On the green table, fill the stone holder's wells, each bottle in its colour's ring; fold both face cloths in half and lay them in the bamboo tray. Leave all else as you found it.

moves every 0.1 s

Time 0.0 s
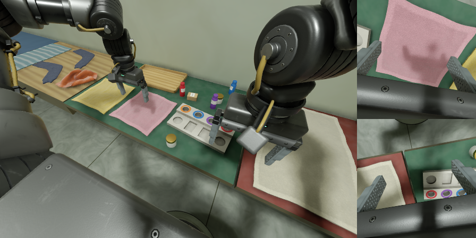C548 R535571290500600500409500542110e595491273 L454596367500600500409500542110e402513338 E525548

hold
R500499500 L500499500
R500496500e500496500 L500496500e500496500
R500491500e500491500 L500491500e500491500
R500486500e500485500 L500486500e500485500
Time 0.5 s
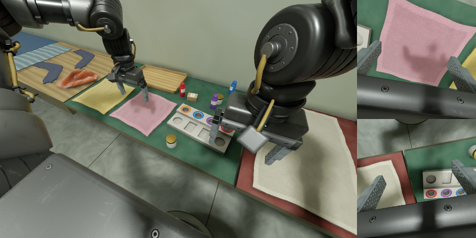C548 R535571290500600500409500542110e595491272 L454596367500600500409500542110e402513338 E525548

R500482499e500482500 L500482499e500482500
R500477499e500479500 L500477500e500479500
R500474500e500476498 L500473500e500476499
R500473500e500475498 L500473500e500476499
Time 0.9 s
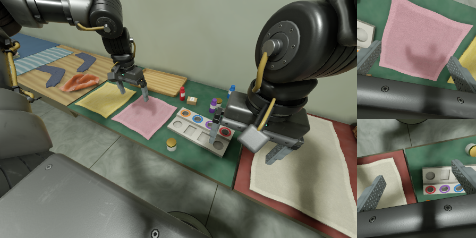C548 R535570290500600500409500542110e595490272 L454595368500600500409500542110e402513338 E525548

R500475500e500476498 L500475499e500476499
R500477499e500478500 L500477499e500478500
R500478500e500478500 L500478500e500478500
R500479500e500478501 L500479500e500478501
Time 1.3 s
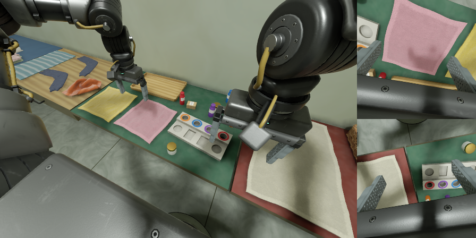C548 R535569290500600500409500542110e595490272 L454594367500600500409500542110e402512338 E525548

R500477500e500477500 L501477500e500476500
R500477499e500477500 L500477499e500477500
R501478499e500478500 L500477500e500478500
R501478499e500478500 L500477500e500478500
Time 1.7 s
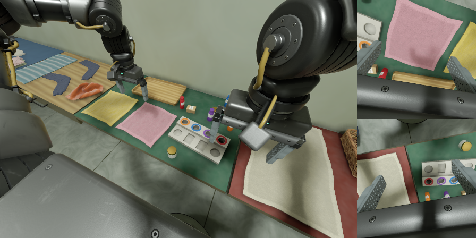C548 R535569290500600500409500542110e595490272 L454594367500600500409500542110e402512338 E525548

R500478500e500478500 L500477500e500477500
R500478500e500478500 L500478500e500478500
R500479500e500479501 L500479500e500479501
R500477500e500478500 L500478500e500478500
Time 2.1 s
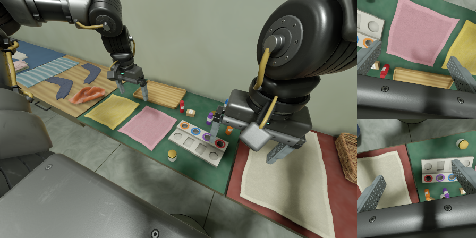C548 R535569290500600500409500542110e595490272 L454594368500600500409500542110e402512338 E525548

R500477500e500477500 L501478500e500477500
R500477500e500477500 L501477499e500477500
R500478500e500478501 L500478499e500478500
R500477500e500477500 L500477500e500477500
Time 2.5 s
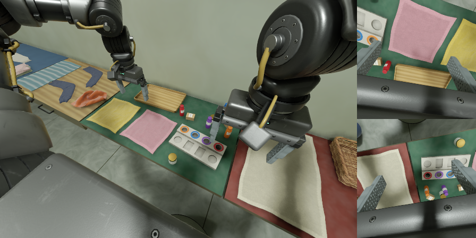C548 R535569290500600500409500542110e595490272 L454594367500600500409500542110e402512338 E525548

R500477499e500477500 L500477500e500477500
R500477499e500477500 L500477500e500477500
R500478500e500478500 L500478499e500478500
R500479500e500479500 L500479500e500479500
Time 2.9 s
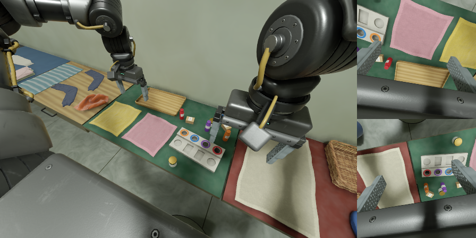C548 R535569290500600500409500542110e595490272 L454594367500600500409500542110e402512338 E525548

R500479500e500479500 L500478500e500479500
R500479500e500479500 L500478500e500479500
R500479500e500479500 L500478500e500479500
R500480500e500479500 L500480500e500479500
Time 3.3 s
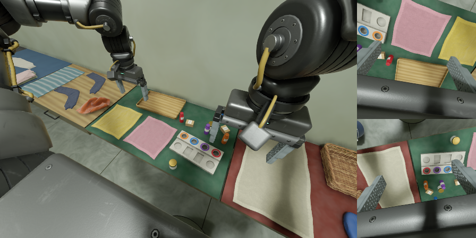C548 R535569290500600500409500542110e595490272 L454594368500600500409500542110e402512338 E525548

R500480499e500479501 L500480500e500479501
R501482499e500480503 L500482499e500480501
R501485500e501483503 L500485499e500482502
R500491500e500489502 L500491500e500488501
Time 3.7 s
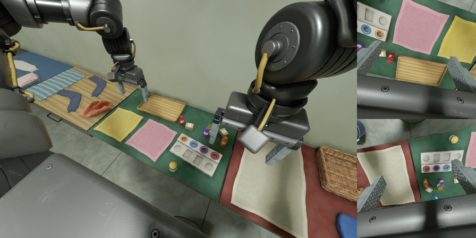C548 R535571290500600500409500542110e595491272 L454596367500600500409500542110e402513338 E525548

R500495500
R500498500
hold
hold
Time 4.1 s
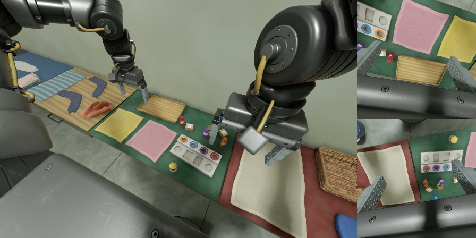C548 R535571290500600500409500542110e595491272 L454596368500600500409500542110e402513338 E525548

hold
R501500501500501500500
R505501504501506501500
R511504510501513503500
R518508515501521506500
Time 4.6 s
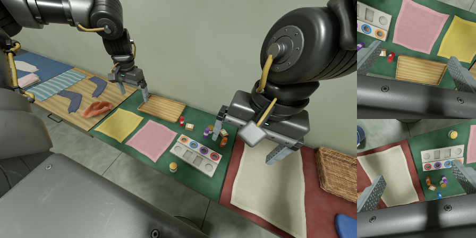C548 R538572292498600501415497552110e598492272 L454596368500600500409500542110e403513338 E525548

R526512520501529507500e534518496
R534517524502536508500e541522493
R543523525501543509500e547528490
R551530524500550510500e553536485
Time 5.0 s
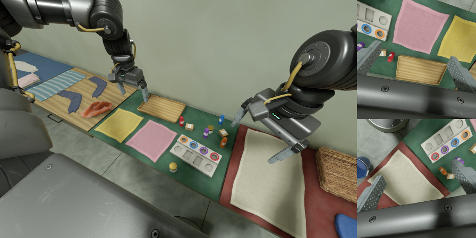C548 R552580301488599506453489587110e613502270 L454596368500600500409500542110e402513338 E525548

R559538520498556510500e555542480
R566546515496560510500e555546474
R571554506495563510500e554549467
R575561495493566509500e551551460
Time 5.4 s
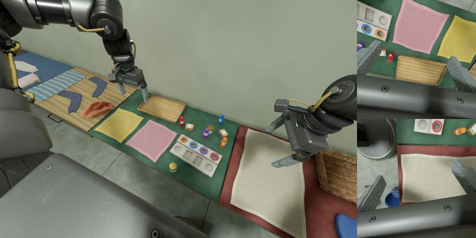C548 R577599306482597513534494594110e634519260 L454596368500600500409500542110e402513338 E525548

R577567482491567507500e546552454
R575569469490566505500e540549449 L500499499
R570569457490564504500e532546446
R563566447490561502500e526542444
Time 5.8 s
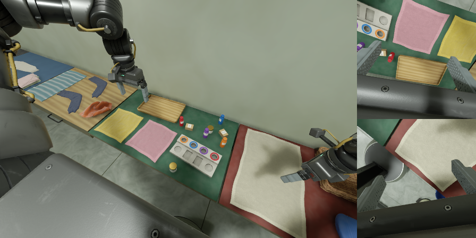C548 R606626294487598514594508532110e650539241 L454596368500600500409500542110e402513338 E525548

R557563439489558500500e521538443
R548556435490553499500e513532447
R539548436491546497500e509524451
R530538441492539497500
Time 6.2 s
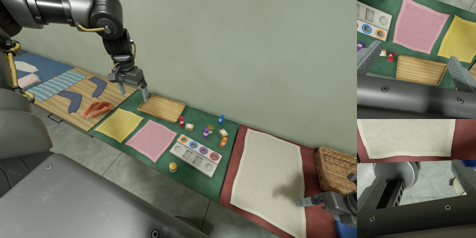C548 R624647269496600507593506463110e656552220 L454596368500600500409500542110e402513338 E525548

R523529449493531497500
R516521460494523497500
R509514473496515498500
R504507486498508499500
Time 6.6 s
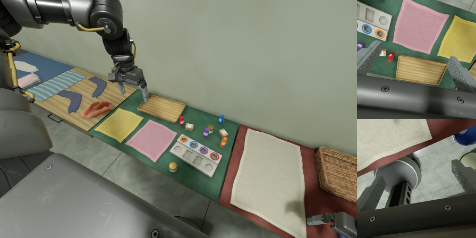C548 R630655254499600500578501437110e657557209 L454596368500600500409500542110e402513338 E525548

hold
R500499500
hold
hold
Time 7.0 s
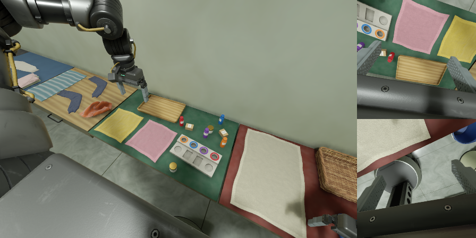C548 R630655254500600500577500436110e657557207 L454596368500600500409500542110e402513338 E525548

R500500500 L501504497500504500500
L502510495500510500500
L504521490500520500500
L505531486500529500500
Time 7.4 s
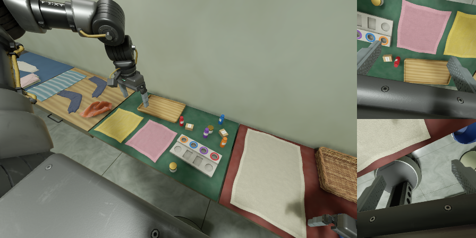C548 R630655254500600500577500436110e657557208 L455601365500600500418500558110e402515339 E525548

L506540482500538500500
L508545480500543500500
L509548478500545500500e506528515
L509549478500546500500e508532516
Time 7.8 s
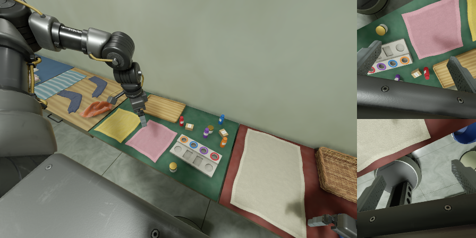C548 R630655254500600500577500436110e657557208 L459619357499600500463500593110e404523344 E525548

L509548478500546500500e507537516
L509547479500545499500
L507544480500542499500e510536512
L506537483500536500500e509532510
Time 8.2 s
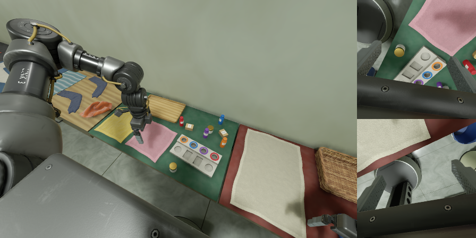C548 R630656254500600500577500436110e657557208 L462638349500600500522500598110e408538350 E525548

L505527487500526500500e507524507
L503517491500516500500e506514504
L501507496500508500500e502506501
L500502499
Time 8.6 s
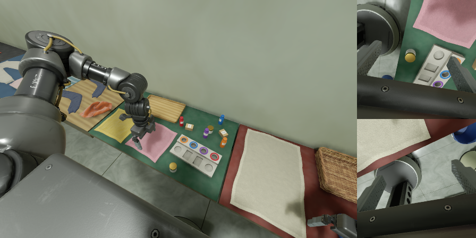C548 R630655254500600500577500436110e657557208 L463644346500600500542500591110e411544352 E525548

L500500500
hold
hold
B500500502
B500500508
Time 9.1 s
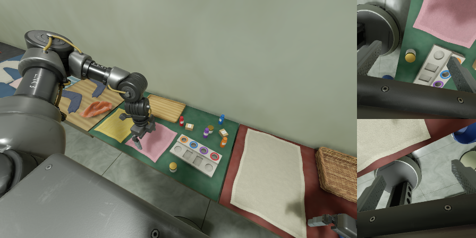C548 R630655254500600500577500436110e657557207 L463644346500600500542500591110e411544352 E525548

B500500517
B500500526
L498500500 B500500535
R499499501 B500500543
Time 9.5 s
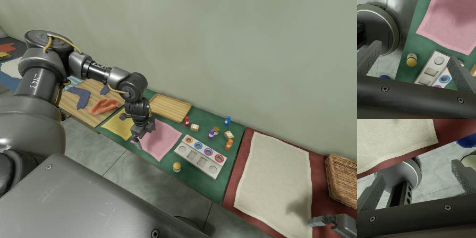C548 R630655254500600500577501436110e657557208 L463644346499600500542500591110e410544352 E525548

B500500551
R499500501 L499500500 B500500559
B500500565
R499500501 B500500571
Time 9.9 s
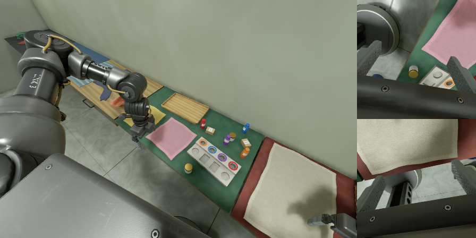C548 R630655254499600500577501436110e657557208 L462644346499600500542500591110e410544352 E525548

L499500500 B500500576
B500500581
B500500584
L499500500 B500500585
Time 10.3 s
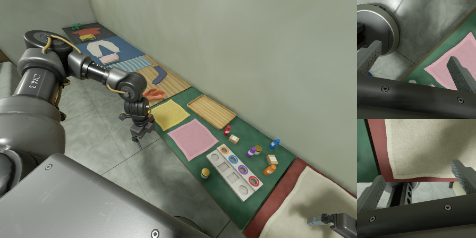C548 R630655254500600500577500436110e657557208 L462644346500600500542500591110e410544352 E525548

B500500587
B500500589
B500500588
B500500586
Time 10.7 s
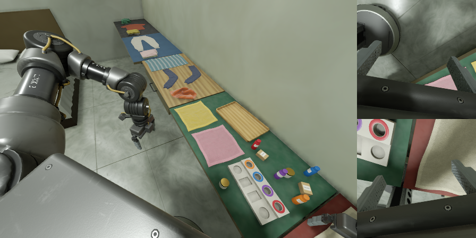C548 R630655254500600500577500436110e657557208 L462644346500600500542500591110e410544352 E525548

B500500583
B500500580
B500500577
B500500572
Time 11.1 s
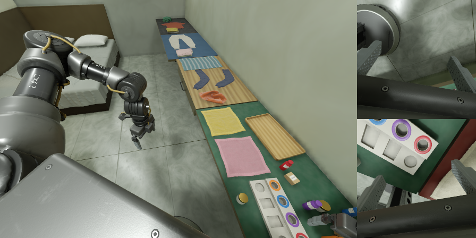C548 R630655254500600500577500436110e657557208 L462644346500600500542500591110e410544352 E525548

B500500566
B500500558
B500500551
R501500499 L501499499 B500500543
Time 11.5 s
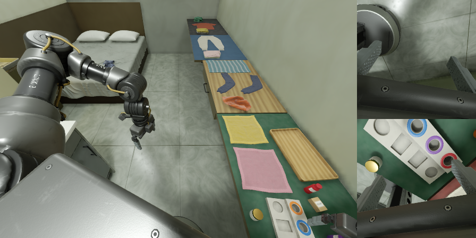C548 R630655254500600500577500436110e657557208 L462644346500600500542500591110e410544351 E525548

B500500535
B500500526
R500500499 L501500500 B500500518
R500500498 L502500501
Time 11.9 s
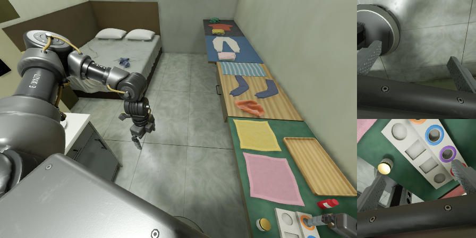C548 R630655254500600500577500436110e657557208 L463644346500600500542500591110e410544352 E525548

B503500502
B510500499
B519500500
L501501502 B527500500
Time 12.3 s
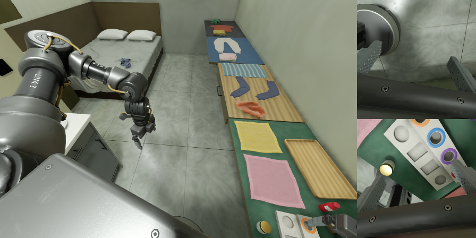C548 R631655254500600501577501436110e658557209 L463643347500600501542500591110e411545354 E525548

B536500500
B544500500
B551500500
B557500500
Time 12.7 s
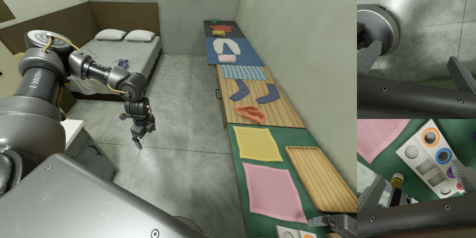C548 R630655254500600500577500436110e658557208 L463644346500600500542500591110e411544352 E525548

B562500500
B566500500
B571500500
B574500500
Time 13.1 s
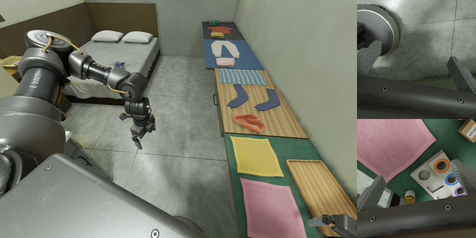C548 R630655254500600500577500436110e657557208 L463643346500600500542500591110e411544352 E525548

B575500501
B576500501
B575500501
B574500500
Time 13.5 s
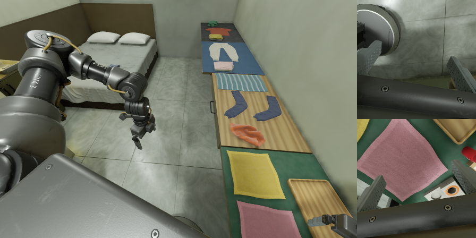C548 R630655253500600500577500436110e657557207 L463644346500600500542500591110e411544352 E525548

B572500500
B568500500
B563500501
B557500501
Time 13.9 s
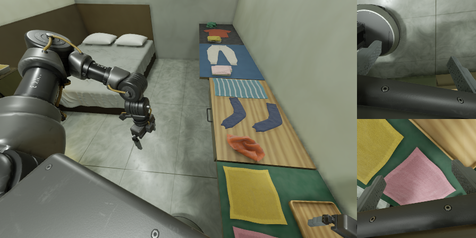C548 R630655253499600500577500436110e657557207 L463644346499600500542500591110e410544351 E525548

B551500500
B545500500
B537500500
B529500500
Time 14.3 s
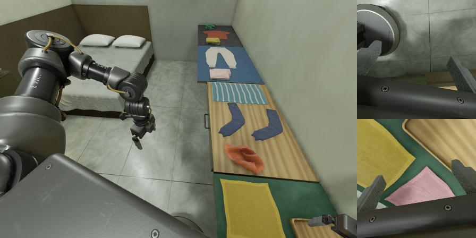C548 R630655253500600500577500436110e657557207 L463644346499600500542500591110e410544351 E525548

B520500500
B512500500
B504500498
B500500492
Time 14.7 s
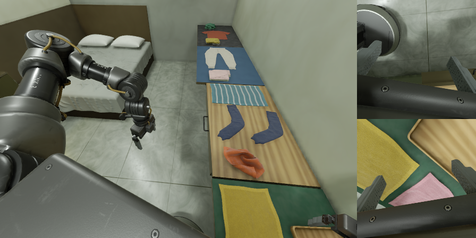C548 R630655253499600500577500436110e657557207 L463644346499600500542500591110e410544351 E525548

B499500482
B500500471
R502501500 B500500461
R502501500 L502500501500500500500 B500500452
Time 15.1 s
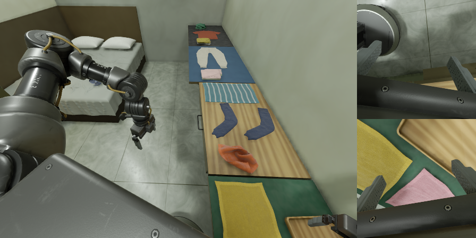C548 R631655253500600500577500436110e658557207 L463644346500600500542500591110e411544352 E525548

L502500500 B500500444
R500499498 B500500436
R500499498 B500500430
B500500423
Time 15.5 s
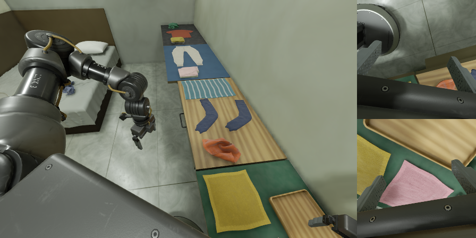C548 R631655253500600500577500436110e657557207 L463644346500600500542500591110e411544352 E525548

R500500499500501500500 L501500500 B500500419
B500500416
B500500415
B500500413
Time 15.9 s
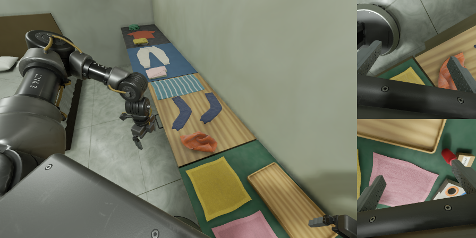C548 R630655253500600500577500436110e657557206 L463644346500600500542500591110e411544352 E525548

B500500414
B500500416
B500500420
B500500425
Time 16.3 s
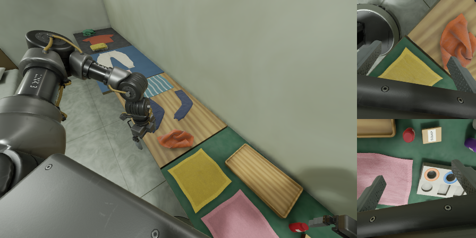C548 R630655253500600500577500436110e657557207 L463644346500600500542500591110e411544352 E525548

B500500430
B500500437
B500500445
R499500501 L498500500 B500500453
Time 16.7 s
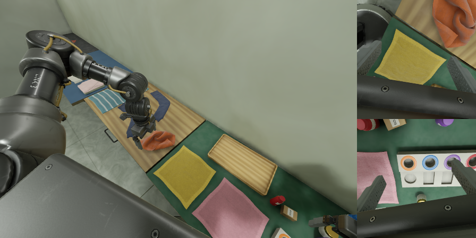C548 R630655253500600500577501436110e657557207 L463644346500600500542500591110e411544352 E525548

B500500462
B500500472
B500500482
R499499501 L499500500
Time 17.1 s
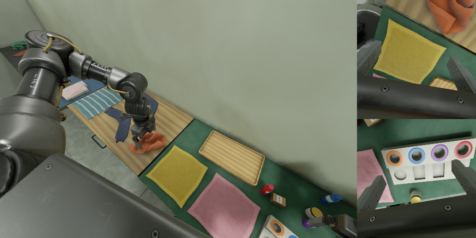C548 R630655253500600500577501436110e657557207 L463644346500600500542500591110e411545352 E525548

R499499501500499499500 L498500500
hold
R500500501 L499500500
hold
